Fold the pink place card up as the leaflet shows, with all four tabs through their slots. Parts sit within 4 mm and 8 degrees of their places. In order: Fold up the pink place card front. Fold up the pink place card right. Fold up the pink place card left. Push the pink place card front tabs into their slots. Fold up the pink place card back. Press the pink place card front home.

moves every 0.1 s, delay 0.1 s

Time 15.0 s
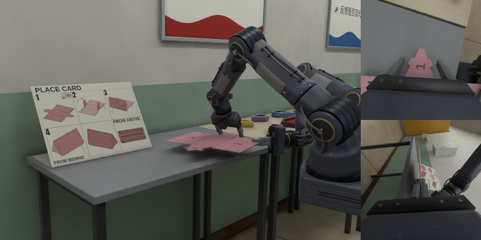C510 R569579578406500465500400500002e641518644 L555583616532582547582500443086e551490526

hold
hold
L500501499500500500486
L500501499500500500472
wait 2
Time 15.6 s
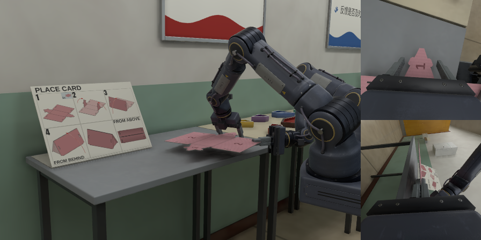C510 R569579578406500465500400500002e641518644 L554583616532582547582500443078e550490526

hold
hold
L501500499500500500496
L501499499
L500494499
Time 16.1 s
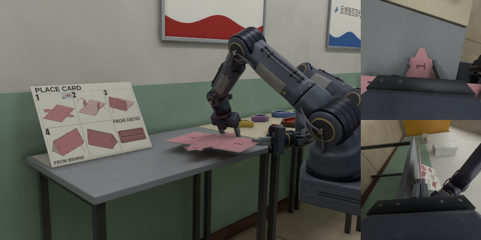C510 R569579578406500465500400500002e641518644 L554583616532582547582500443060e550490526

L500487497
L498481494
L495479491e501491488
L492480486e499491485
